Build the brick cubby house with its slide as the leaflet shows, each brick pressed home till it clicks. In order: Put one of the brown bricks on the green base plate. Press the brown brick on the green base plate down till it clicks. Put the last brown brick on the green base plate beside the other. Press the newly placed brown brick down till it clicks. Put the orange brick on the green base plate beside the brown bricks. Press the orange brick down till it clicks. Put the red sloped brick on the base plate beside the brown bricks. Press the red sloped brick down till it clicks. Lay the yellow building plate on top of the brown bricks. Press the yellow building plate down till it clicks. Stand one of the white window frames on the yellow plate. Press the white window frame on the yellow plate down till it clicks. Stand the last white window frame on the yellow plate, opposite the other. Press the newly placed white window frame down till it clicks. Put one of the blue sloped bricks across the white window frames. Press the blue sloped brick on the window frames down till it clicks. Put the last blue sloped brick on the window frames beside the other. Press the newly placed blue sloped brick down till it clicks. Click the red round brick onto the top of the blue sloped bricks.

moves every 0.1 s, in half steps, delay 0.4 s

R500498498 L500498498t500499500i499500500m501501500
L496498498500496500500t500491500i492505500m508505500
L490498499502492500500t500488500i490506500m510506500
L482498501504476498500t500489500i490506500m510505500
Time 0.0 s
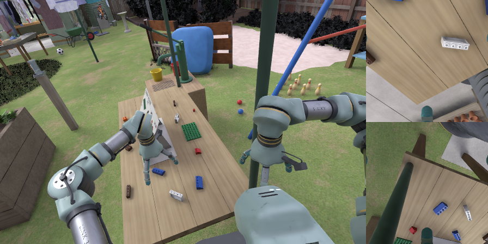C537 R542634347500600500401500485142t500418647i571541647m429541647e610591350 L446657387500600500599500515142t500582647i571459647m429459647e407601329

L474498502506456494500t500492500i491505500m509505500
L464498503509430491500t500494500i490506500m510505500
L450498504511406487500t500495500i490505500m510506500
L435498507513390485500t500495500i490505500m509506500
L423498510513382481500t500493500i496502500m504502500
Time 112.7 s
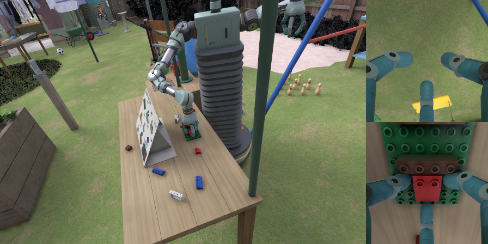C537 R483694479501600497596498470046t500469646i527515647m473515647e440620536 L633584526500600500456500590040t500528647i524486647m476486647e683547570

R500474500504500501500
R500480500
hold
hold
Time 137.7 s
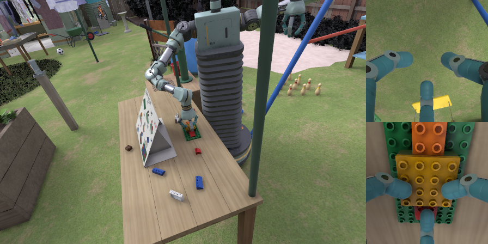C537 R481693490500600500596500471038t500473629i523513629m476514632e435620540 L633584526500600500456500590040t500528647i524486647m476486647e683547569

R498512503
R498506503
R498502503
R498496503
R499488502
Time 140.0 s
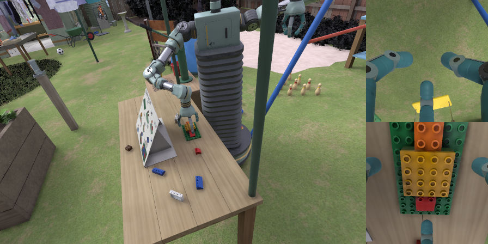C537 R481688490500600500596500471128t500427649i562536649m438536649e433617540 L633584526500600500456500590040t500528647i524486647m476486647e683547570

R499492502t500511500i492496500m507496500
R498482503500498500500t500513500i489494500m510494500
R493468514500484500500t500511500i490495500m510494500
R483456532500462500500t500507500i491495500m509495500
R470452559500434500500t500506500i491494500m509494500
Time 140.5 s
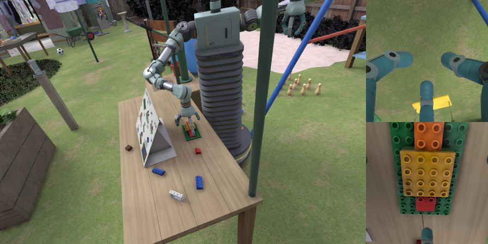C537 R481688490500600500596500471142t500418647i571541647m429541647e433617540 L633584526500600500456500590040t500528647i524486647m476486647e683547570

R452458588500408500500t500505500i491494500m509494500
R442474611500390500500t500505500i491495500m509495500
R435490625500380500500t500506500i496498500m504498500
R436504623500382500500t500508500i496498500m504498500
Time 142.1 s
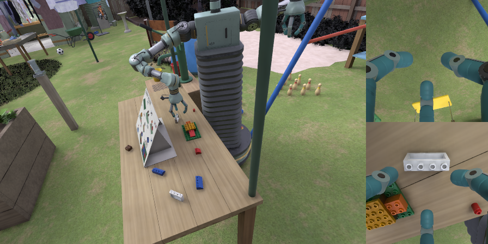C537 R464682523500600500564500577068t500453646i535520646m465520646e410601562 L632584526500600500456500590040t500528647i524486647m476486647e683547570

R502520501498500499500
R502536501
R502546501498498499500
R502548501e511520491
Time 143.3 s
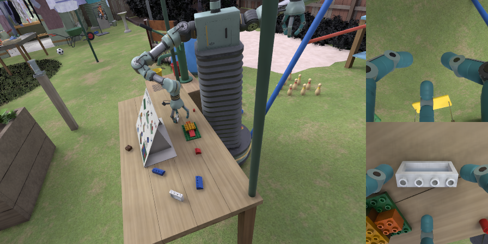C537 R464693523500600500564500577088t500448646i545526647m455526647e412606562 L632584526500600500456500590040t500528647i524486647m476486647e683547570

hold
hold
hold
Rt500504500i496498500m504498500
Rt500512500i490494500m510494500
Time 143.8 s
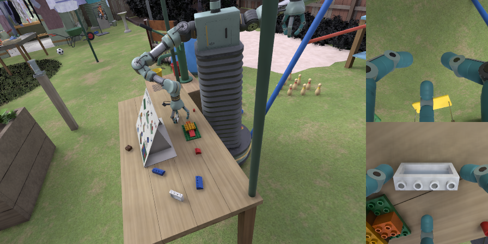C537 R464695523500600500564500577088t500448646i545526647m455526647e412606562 L632584526500600500456500590040t500528647i524486647m476486647e683547570

Rt500512500i490494500m510494500
Rt500504499i495497499m505497499
Rt500503500i495496499m504498499
Rt500506499i493494498m505497499
Ri494495499
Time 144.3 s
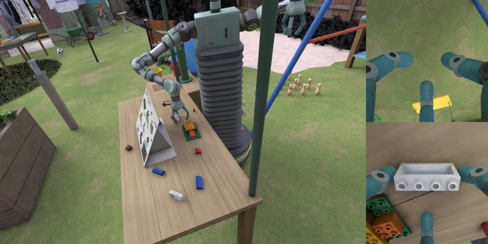C537 R464695523500600500564500577074t500455647i539523647m461522647e412607561 L632584526500600500456500590040t500528647i524486647m476486647e683547570

hold
hold
R501496503i496493499
R501492503
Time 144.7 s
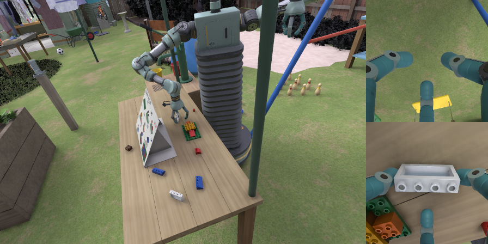C537 R464695523500600500564500577067t500457646i536523646m467519646e412607561 L632584526500600500456500590040t500528647i524486647m476486647e683547570

R499486502
R500478500
R504462493500496500500
R511444483500490500500
R525424456500480500500
R540414426500468500500
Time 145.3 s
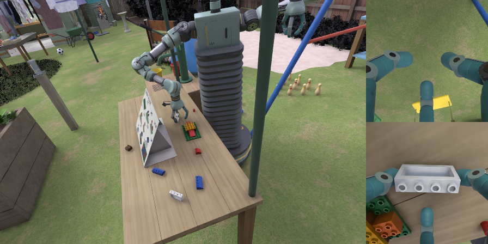C537 R464694523500600500564500577065t500457646i536523646m469518646e412606562 L632584526500600500456500590040t500528647i524486647m476486647e683547570

R555424397500460500500
R565444380499458502500
R564472381499460502500
R557492394499464502500i496492499
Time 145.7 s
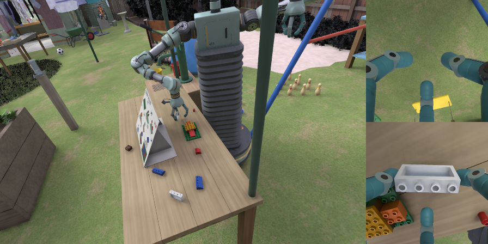C537 R465688521500600500561500580065t500457646i537523646m469518646e412603560 L632584526500600500456500590040t500528647i524486647m476486647e683547570

R543506423500472500500
R529512450500482500500
R515510474500490500500
hold
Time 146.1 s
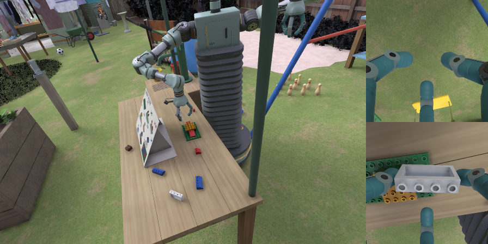C537 R474678504500600500543500590065t500457646i537523646m469518646e419601546 L632584526500600500456500590040t500528647i524486647m476486647e683547570

hold
hold
R500498500
hold
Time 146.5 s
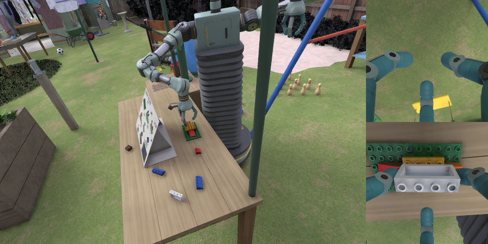C537 R479680494500600500532500595065t500457646i537522646m469518646e427602537 L633584526500600500456500590040t500528647i524486647m476486647e683547570

hold
R500502500
R500506500
R502514501
R502518501498502499500
R501522503
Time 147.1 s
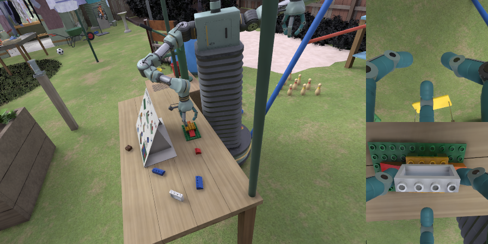C537 R480680493499600500531500595065t500457646i537522646m469518646e427603537 L633584526500600500456500590040t500528647i524486647m476486647e683547570

R501520503
R499518502
R499512502
R499510502
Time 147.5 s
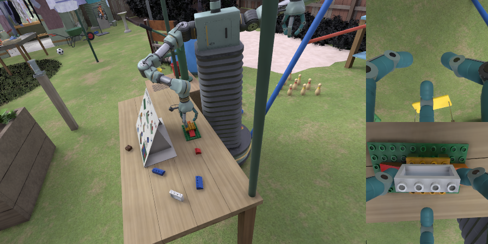C537 R480682493500600500531500595065t500457646i537522646m469518646e428604537 L633584526500600500456500590040t500528647i524486647m476486647e683547570

hold
R499504502
R499502502
R499502502
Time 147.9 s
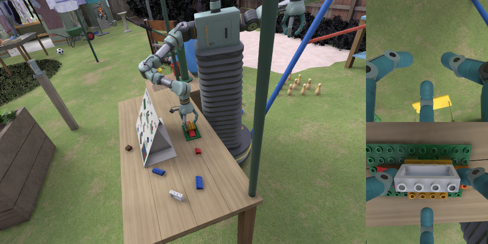C537 R480685493500600499532501595065t500457646i537522646m469518646e428606537 L632584526500600500456500590040t500528647i524486647m476486647e683547570

hold
hold
R498500503
R498498503
hold
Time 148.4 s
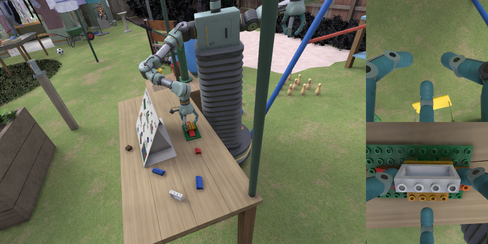C537 R480686493500600499532501595065t500457646i537522646m469518646e429606537 L633584526500600500456500590040t500528647i524486647m476486647e683547570

R495498504
R495500504
R497502505
hold
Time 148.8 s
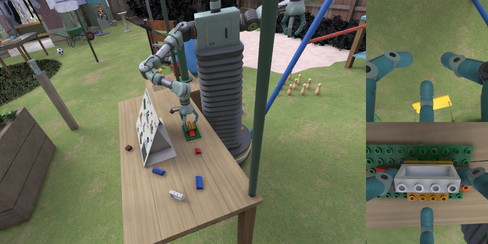C537 R480686493500600499532501595065t500457646i537522646m469518646e429606537 L633584526500600500456500590040t500528647i524486647m476486647e683547570

hold
R499500502t500504500i497495500
Rt500501500i499498500
Rt500499500i501500500m499500500
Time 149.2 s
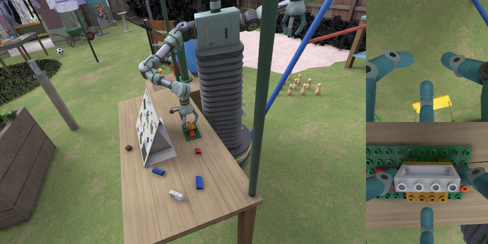C537 R480686493500600499532501595065t500457646i537522646m469518646e428606538 L633584526500600500456500590040t500528647i524486647m476486647e683547570

Rt500498500i502501500m498501500
Rt500497500i503502500m496502500
Rt500496500i504502500m496503500
Rt500495500i504502500m491506501
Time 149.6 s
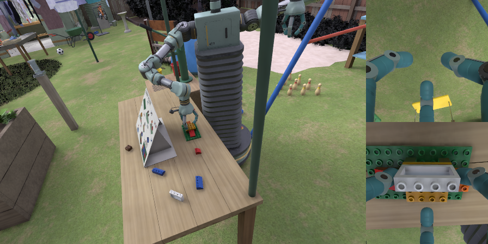C537 R480686493500600499532501595066t500456647i538522647m469518646e428606538 L633584526500600500456500590040t500528647i524486647m476486647e683547570

Rt500498500i502501500m492505501
hold
hold
R499494502m498501500
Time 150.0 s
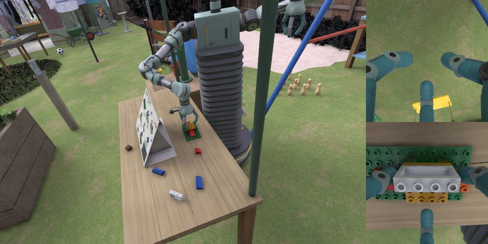C537 R479686493500600499532501595073t500453647i541524647m466519646e428606538 L632584526500600500456500590040t500528647i524486647m476486647e683547570

R501482503
R501468503
R501456503
R501450503
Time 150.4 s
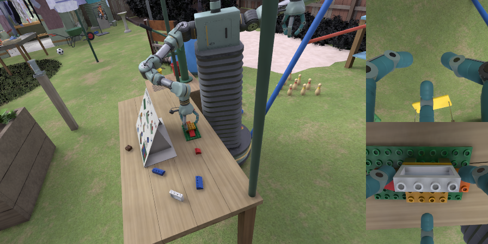C537 R479686493500600499532501595082t500451647i542525647m458524647e428606538 L633584526500600500456500590040t500528647i524486647m476486647e683547570

R502454501
R502462501
R501476503
hold
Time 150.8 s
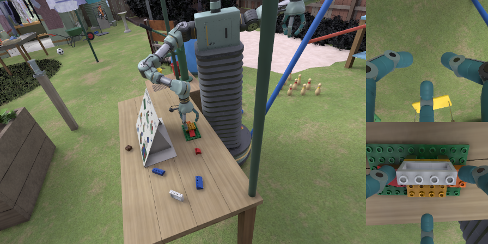C537 R480682493500600499532501595082t500451647i542525647m457525647e428605538 L632584526500600500456500590040t500528647i524486647m476486647e683547570

hold
hold
hold
R497496501t500508500i493496500m507496500
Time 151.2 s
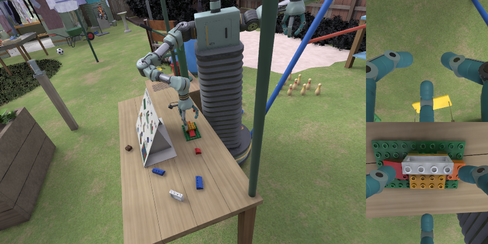C537 R480677493500600499532501595083t500451647i542525647m457525647e427601537 L633584526500600500456500590040t500528647i524486647m476486647e683547570

Rt500512500i490494500m510494500
R494496501t500512500i490494500m510494500
R493498500t500512500i490494500m510494500
R493498500t500511500i490494500m510494500
R493498500501500498500t500501500i498499500m502499500
R493498500t500502500i498499500m502499500
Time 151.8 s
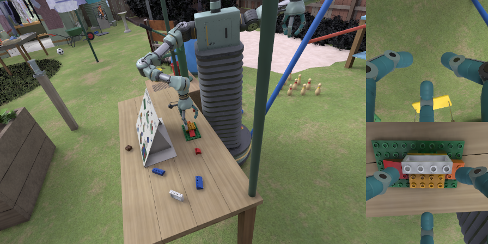C537 R480677493500600499532501595070t500458647i537522647m462522647e426601537 L633584526500600500456500590040t500528647i524486647m476486647e683547570

Rt500502499i498499499m502499499
R494498501
Rt500501500i499499500
R498504503
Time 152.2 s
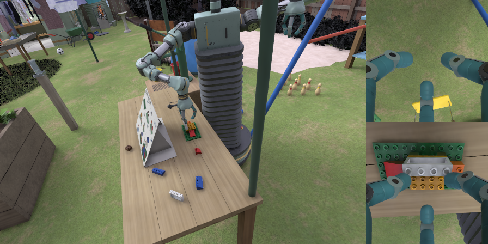C537 R479677493500600499532501595046t500470647i527516647m473516647e426601537 L632584526500600500456500590040t500528647i524486647m476486647e683547570

R499508502t500501501i498499501m502499501
R501512503t500501500i499499500m501500500
R499514502t500501500i498499500m501499500
R499514502
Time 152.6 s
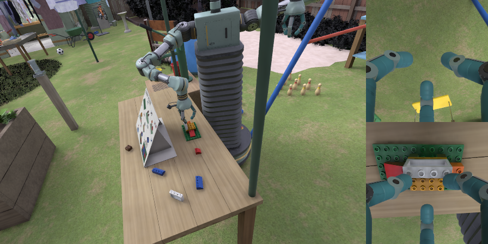C537 R478677493501600500532500595043t500471646i526515646m474515646e426601538 L632584526500600500456500590040t500528647i524486647m476486647e683547570

R499518502
R498522503
R498524503
hold
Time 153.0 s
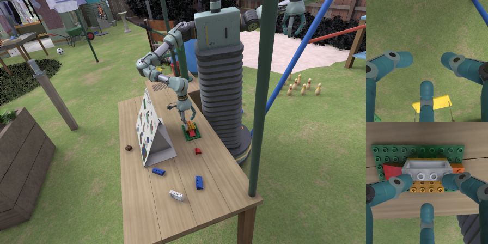C537 R478678493501600500532500595040t500472646i524514646m476514646e426602538 L633584526500600500456500590040t500528647i524486647m476486647e683547570

Rm501500500
Rt500499501
R499520504503498499500
hold
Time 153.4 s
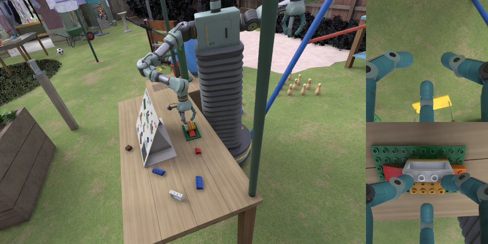C537 R478679493500600499532501595039t500473646i523514645m476514646e426602538 L633584526500600500456500590040t500528647i524486647m476486647e683547570

hold
R498520506
hold
R498516506
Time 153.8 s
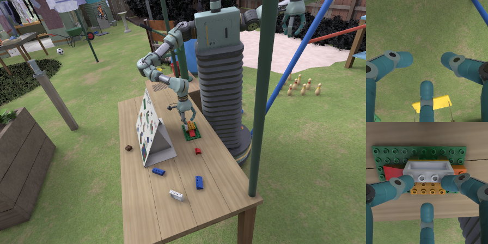C537 R478679493499600499532501595038t500474645i523514645m476514646e427602537 L633584526500600500456500590040t500528647i524486647m476486647e683547569

R499512504
R499508504
R498504503
R499500502501500498500
R499496502
R499492502
R499486502t500499500i501499500
R499482502i500499500m501499500
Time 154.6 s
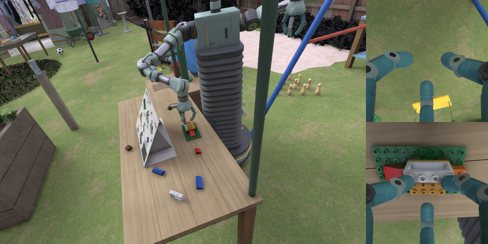C537 R478679493499600500531500595037t500474646i522514646m476514646e427602537 L633584526500600500456500590040t500528647i524486647m476486647e683547570

R499478502t500499500i501500500m500500501
hold
Rm499500500
R501494503
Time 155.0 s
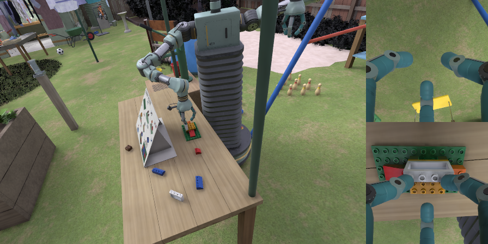C537 R478679492500600500531500595038t500473646i523514646m476514646e427602537 L633584526500600500456500590040t500528647i524486647m476486647e683547570

hold
hold
hold
R499488502 L494502501500492500500t500508500i507496500m493496500
